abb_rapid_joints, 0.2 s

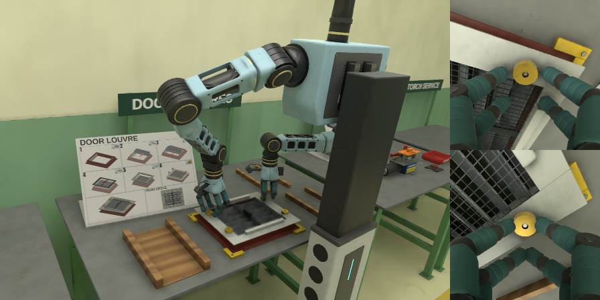R joints 3 6 -65 94 7 -94 104, 217 22 57, -6 -6 -100, 78 -63 -1, 17, tips 17 -16 131, 19 17 131, -19 6 127, -19 -5 127. L joints 34 71 -96 117 39 -47 -98, 243 271 58, 2 -8 -100, 96 28 0, 33, tips 19 25 131, 19 -25 131, -19 -24 131, -19 24 131. Torso joints 893. Base. Camera -606 924 685, 73 -59 -35, -60 -79 9
T_ROB_R: MoveAbsJ [2.9,6.1,-64.7,94.0,6.7,-94.3,103.6], vmax, fine, tool0;
T_ROB_R: g_MoveTo 17.1;
T_ROB_R: Set_thumb [17.3,-16.5,130.6];
T_ROB_R: Set_index [18.6,16.9,130.8];
T_ROB_R: Set_middle [-18.6,6.4,127.1];
T_ROB_R: Set_ring [-18.6,-4.9,126.9];
T_ROB_L: MoveAbsJ [34.5,71.3,-96.2,117.5,38.7,-46.9,-97.8], vmax, fine, tool0;
T_ROB_L: g_MoveTo 33.4;
T_ROB_L: Set_thumb [19.0,24.8,130.8];
T_ROB_L: Set_index [18.6,-24.9,131.2];
T_ROB_L: Set_middle [-18.6,-24.4,131.0];
T_ROB_L: Set_ring [-18.6,24.5,131.0];
Set_torso [892.7];
Set_base [0.0,0.0,0.0];

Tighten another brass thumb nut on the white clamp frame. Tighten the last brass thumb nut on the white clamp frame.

T_ROB_R: MoveAbsJ [1.6,5.4,-63.3,93.9,5.6,-94.3,107.7], vmax, fine, tool0;
T_ROB_R: g_MoveTo 2.6;
T_ROB_R: Set_thumb [18.2,-1.9,124.8];
T_ROB_R: Set_index [18.6,-6.5,120.1];
T_ROB_R: Set_middle [-18.6,-3.8,122.0];
T_ROB_R: Set_ring [-18.6,5.3,121.7];
T_ROB_L: g_MoveTo 33.7;
T_ROB_L: Set_thumb [19.1,25.1,130.8];
T_ROB_L: Set_index [18.6,-25.2,131.2];
T_ROB_L: Set_middle [-18.6,-24.5,130.9];
T_ROB_L: Set_ring [-18.6,24.3,131.1];
Set_base [0.0,0.1,0.0];
